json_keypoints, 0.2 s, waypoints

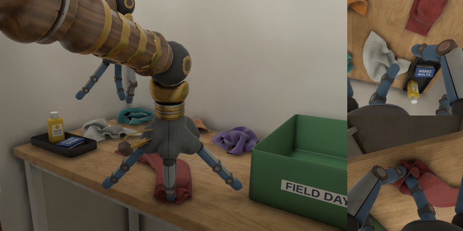R 315 -173 21, 12 6 -99, 87 48 14, 3, tips 0 -11 179, 142 0 161, 0 12 180, -144 0 159. L 528 130 169, 0 -1 -100, -50 -87 1, 41, tips 0 30 179, 146 0 158, 0 -30 179, -144 0 160. Base. Camera -181 -481 339, 83 50 -25, 52 -86 0
{"right": {"points": [301.0, -180.6, 140.1, 305.6, -178.5, 19.7, 325.3, -167.7, 22.8], "thumb": [0.0, -10.5, 179.4], "index": [141.8, 0.0, 161.3], "middle": [0.1, 11.8, 179.9], "ring": [-144.0, 0.0, 159.5]}, "left": {"points": [528.7, 131.0, 288.6, 513.2, 104.0, 168.8, 543.6, 156.6, 168.4], "thumb": [0.0, 30.0, 178.7], "index": [145.8, 0.1, 157.5], "middle": [-0.1, -30.2, 178.9], "ring": [-143.6, 0.0, 159.7]}, "base": [0.0, 0.0, 0.000]}

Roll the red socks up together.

{"right": {"points": [302.4, -180.0, 138.7, 308.1, -177.2, 18.4, 325.5, -167.6, 21.1], "thumb": [0.0, -4.5, 179.5], "index": [146.7, 0.0, 156.7], "middle": [0.1, 3.8, 180.9], "ring": [-146.3, 0.0, 157.9]}, "left": {"points": [528.8, 131.1, 288.6, 513.3, 104.3, 168.8, 543.5, 156.5, 168.4], "thumb": [0.0, 30.2, 178.8], "index": [145.8, 0.1, 157.6], "middle": [-0.1, -30.4, 178.9], "ring": [-146.9, 0.0, 156.5]}, "base": [0.0, 0.2, 0.000]}
